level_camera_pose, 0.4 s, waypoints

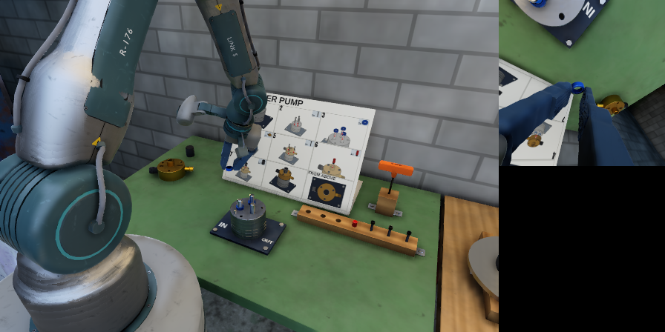R -70 459 772, -26 91 32, -96 -28 1, 17. Base. Camera 601, -1 52 85, 100 2 0
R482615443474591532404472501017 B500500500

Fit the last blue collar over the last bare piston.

R496614418466589530407472476014
